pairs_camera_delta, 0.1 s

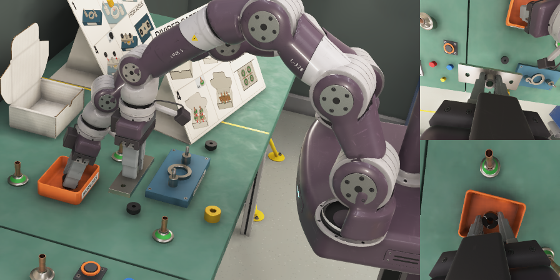R -309 81 1554, -43 79 44, -15 -55 82, 35. L -153 54 1387, -12 84 52, 27 -48 84, 24. Base. Camera 948, 12 -84 -52

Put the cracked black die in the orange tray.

R: position x=+0 y=+2 z=+1 rotation rx=+0.1 ry=+0.1 rz=-0.1 grip=-35 | L: position x=+0 y=-1 z=-1 grip=-23
